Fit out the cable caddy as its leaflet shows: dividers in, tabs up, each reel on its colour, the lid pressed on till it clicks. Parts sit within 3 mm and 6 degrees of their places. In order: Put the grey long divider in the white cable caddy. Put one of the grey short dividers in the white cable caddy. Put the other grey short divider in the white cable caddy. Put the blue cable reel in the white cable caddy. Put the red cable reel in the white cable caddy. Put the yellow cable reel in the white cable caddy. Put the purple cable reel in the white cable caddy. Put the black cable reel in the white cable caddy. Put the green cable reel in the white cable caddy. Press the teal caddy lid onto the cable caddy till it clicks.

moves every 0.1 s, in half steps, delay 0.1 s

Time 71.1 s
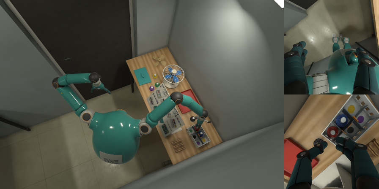C566 R627884351513599493468497405021t500481646i512519646m488518647e559784370 L415831400501600500599499486126t500575645i512426647m488426647e345796399

R433440556500482500500e409480556
R432448560500482500500e408486550
R430452563500482500500e405488542
R431458565500480502500e407500542
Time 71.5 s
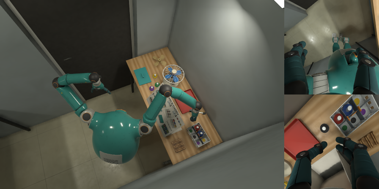C566 R612870364515599494481497402021t500480645i512519646m488518647e539777380 L415831400501600500599499486126t500575645i512426647m488426647e345796399

R431460571500480502500e406504536
R434464574500482500500e411506527
R437468578500482500500e415518528
R437474582500482502500e421520524
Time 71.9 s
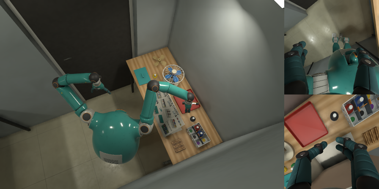C566 R597862379516599496496497400021t500480645i512519646m488518647e518778388 L415831400501600500599499486126t500575645i512426647m488426647e345796399

R440480586500480502500
R444482585500480500500
R444486589500482500500e440534521
R446488591500482500500e449538522
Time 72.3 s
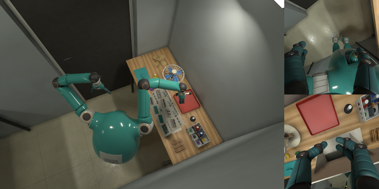C566 R584856397517599498510496401021t500480645i512519646m488518647e502782391 L415831400501600500599499486126t500575645i512426647m488426647e345796399

R451492592500480500500e459528512
R451494592502480500500
R451494592502482502500
R453494592500482502500
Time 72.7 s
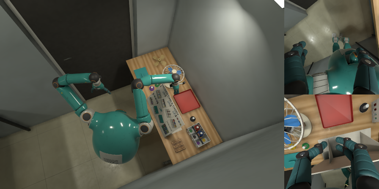C566 R573854418518598501524496403021t500480645i512519646m488518647e492789395 L415832400501600500599499486126t500575645i512426647m488426647e345797399

R453498592500480500500
R451498594502480500500
R449500594502480500500
R451504592502480500500
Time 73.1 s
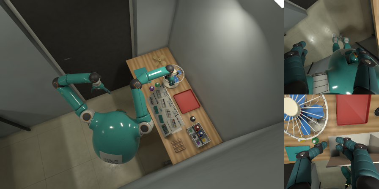C566 R562853439517598503538496408021t500480645i512519646m488518647e489794397 L415831400501600500599499486126t500575645i512426647m488426647e345797399

R450510590502480500500
R448516590502480500500e505540523
R446524587500480500500e510544525
R445534583500480500500e516544524
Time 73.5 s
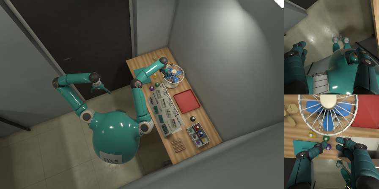C566 R551855459517598506552496414021t500480645i512519646m488518647e489801401 L415831400501600500599499486126t500575645i512426647m488426647e345796399

R446548576502480502500
R450552572504480499500
R454570561502480500500e509564523
R461582550502480500500e505564520
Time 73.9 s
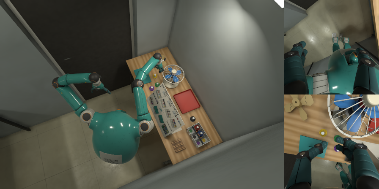C566 R540865476516598509564496423021t500480645i512519646m488518647e493811406 L415831400501600500599499486126t500575645i512426647m488426647e345796399

R473592538502480500500
R486596526502480502500
R498588514502482502500
R505568505502486500500
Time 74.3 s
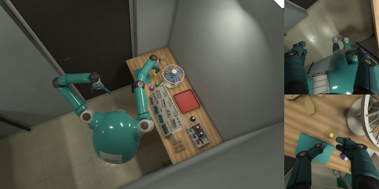C566 R533884485515598512575496434021t500480645i512519646m488518647e495824410 L415831400501600500599499486126t500575645i512426647m488426647e345796399

R504542501500490500500e498532502
R502518500500496500500e496520501
Re498504500
R500498500
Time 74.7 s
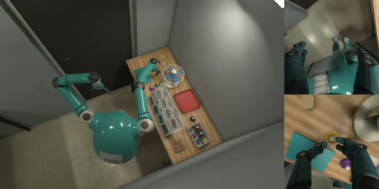C566 R534894486514598513580497439021t500480645i512519646m488518647e495831411 L415831400501600500599499486126t500575645i512426647m488426647e345797399

hold
hold
R502520498t500498500i500502500m500503499
R501538496
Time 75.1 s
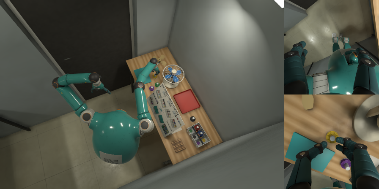C566 R534894486514598513579497439021t500480645i512519646m488518647e495831411 L415831400501600500599499486126t500575645i512426647m488426647e345797399

R502548498
R502544502m500501500
R503538504
R503528504
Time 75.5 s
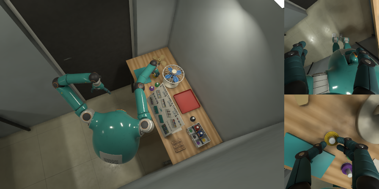C566 R535903486514598513579497439025t500478645i512520646m488521646e495835411 L415831400501600500599499486126t500575645i512426647m488426647e345797399

R502514502
R502504500
hold
hold
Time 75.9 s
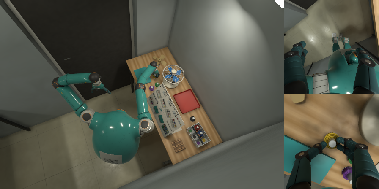C566 R535907486514598513579497439025t500478645i512520646m488521646e496838411 L415831400501600500599499486126t500575645i512426647m488426647e345797399

hold
Rt500505500i500496500m500492500
Rm500490500
Rt500505500m500495500
Rt500505500i500496500m500496500
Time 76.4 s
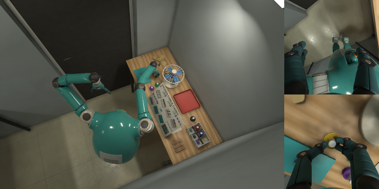C566 R535907486514598513579497439017t500482645i512517646m488514647e496838411 L415831400501600500599499486126t500575645i512426647m488426647e345797399

Rt500505500i500496500m500498500
Rt500501500
Rt500504499m500497499
Rt500512495i500492497m500491496
Rt500519491i500487495m500486494
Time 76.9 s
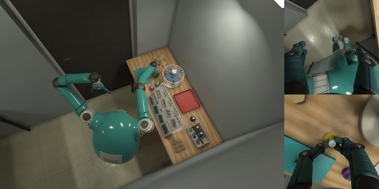C566 R535907486514598513579497439012t500485646i512515647m488513647e496838411 L415831400501600500599499486126t500575645i512426647m488426647e345797399

Ri500487494
R498486498i500486494
R495462495t500515493i500487495
R495434491500506500500
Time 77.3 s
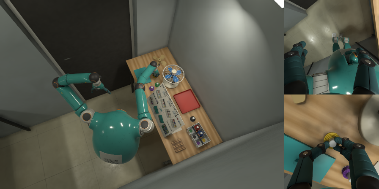C566 R535905486514598513579497439009t500487645i512515646m488511646e496837411 L415831400501600500599499486126t500575645i512426647m488426647e345797399

R492412485500518500500t500516493
R495400479500528500500
R500396474498534500500
R508400469498536500500
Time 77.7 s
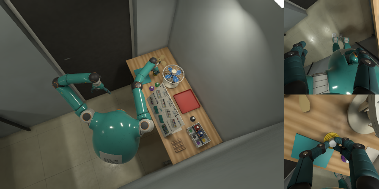C566 R534885482516598511569497428009t500487645i512515646m488511646e490827409 L415831400501600500599499486126t500575645i512426647m488426647e345797399

R517402463498536500500
R522406456498536500500
R531412451498536500500
R541422446500536500500
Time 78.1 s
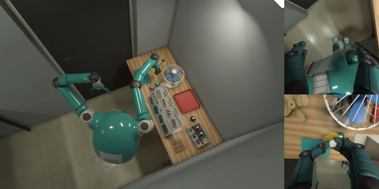C566 R537864473518598506547497412009t500487645i512515646m488511646e488817407 L415831400501600500599499486126t500575645i512426647m488426647e345797399

R552432438500536500500e506454489
R559446433498536500500
R567462430498536500500
R573478429498538500500
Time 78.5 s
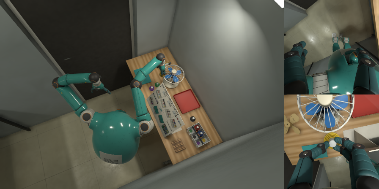C566 R549851459518598501521497402009t500487645i512515646m488511646e488807404 L415831400501600500599499486126t500575645i512426647m488426647e345796399

R576490428500538500500
R576502428500536500500
R575512429498536500500
R574518427498536500500
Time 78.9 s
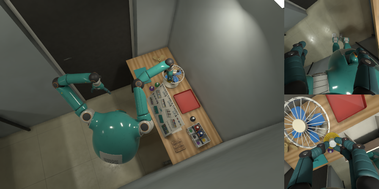C566 R565850442517598496493497400009t500487645i512515646m488511646e493805404 L415831400501600500599499486126t500575645i512426647m488426647e345797399

R574522427500536500500t500515494m500489496
R572526425500538500500
R570528423500538500500
R565528422500538500500e547504505
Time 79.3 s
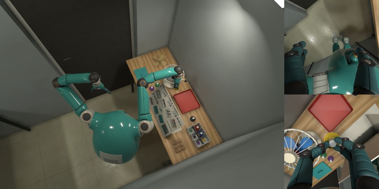C566 R581855426514599491465497407009t500487645i512515646m488511646e501806406 L415831400501600500599499486126t500575645i512426647m488426647e345797399

R561528420500536500500t500514494m500490496e547504503
R559528419498536500500t500513494i500488495e549508503
R556530415498538500500m500491497e553512502
R556528413500538498500t500512495i500489496e553512500
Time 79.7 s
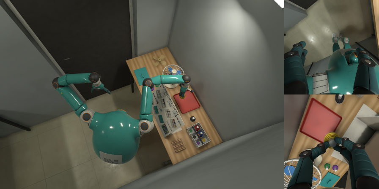C566 R594861408511599487440496420009t500487645i512515646m488511646e512807407 L415832400501600500599499486126t500575645i512426647m488426647e345797399

R554526411500536498500e556508496
R550530410500538500500
R550526410500538500500t500511495
R550530410500538500500
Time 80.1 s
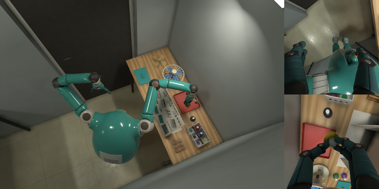C566 R606867388507599485419497441009t500487645i512515646m488511646e525809406 L415831400501600500599499486126t500575645i512426647m488426647e344796399

R550528410500538500500i500490496m500492497
R550528410500538500500
R552528412500538500500
R554528413500538500500
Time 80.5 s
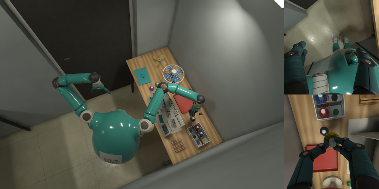C566 R616874368502599484406496466009t500487645i512515646m488511646e542813402 L415831400501600500599499486126t500575645i512426647m488426647e344796399

R556528411500538500500
R556528413502538498500
R556528415502538498500
R554528415500538500500
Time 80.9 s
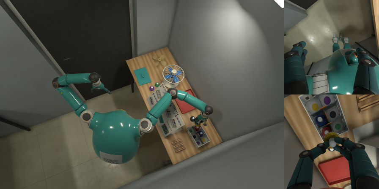C566 R629880348497599485400497495009t500487645i512515646m488511646e561818392 L415831400501600500599499486126t500575645i512426647m488426647e344796399

R556530413500538500500
R556530413500538498500
R554528413502538498500
R548524424502534500500
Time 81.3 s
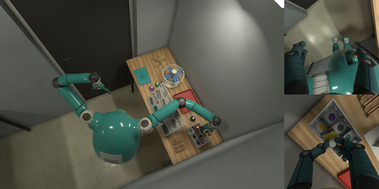C566 R641887329493599486403496524009t500487645i512515646m488511646e577824375 L415831400501600500599499486126t500575645i512426647m488426647e344796399

R534518443500524500500
R521512465500514498500
R508504487500506498500
R502500498500502498500
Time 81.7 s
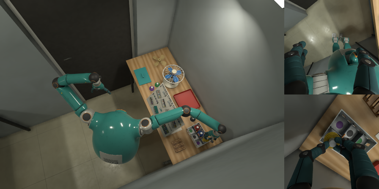C566 R647890318491599488408496540009t500487645i512515646m488511646e586827359 L415831399501600500599499486126t500575645i512426647m488426647e344796399

hold
hold
hold
R500514502
R503528504
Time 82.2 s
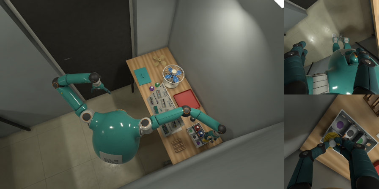C566 R647890318491599488409497540009t500487645i512515646m488511646e586827359 L415831400501600500599499486126t500575645i512426647m488426647e344796399

R503532504
R500530502
R500530500
R500528500
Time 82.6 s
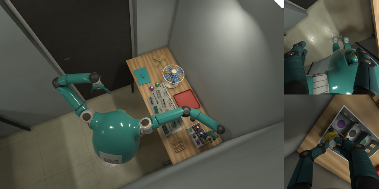C566 R648897319491599488408497540009t500487645i512515646m488511646e586830359 L415831400501600500599499486126t500575645i512426647m488426647e344796399

R500528500
R500530500
R500528500
R500524500
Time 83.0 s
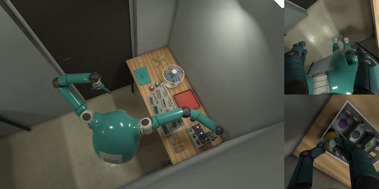C566 R647903319491599488409497540009t500487645i512515646m488511646e586833359 L415831400501600500599499486126t500575645i512426647m488426647e344796399

R500516500
hold
hold
hold
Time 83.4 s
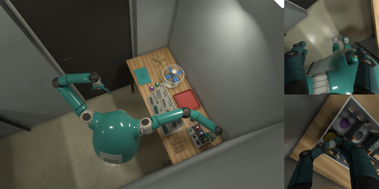C566 R648907319491599488408497540009t500487645i512515646m488511646e587835359 L415831400501600500599499486126t500575645i512426647m488426647e344796399

hold
Rt500506498i500494498m500496499
Rt500501500i500499500m500499500
Rt500499500i500502500m500502500
Rt500497500i500503500m500503500
Rt500496500i500504500m500504500
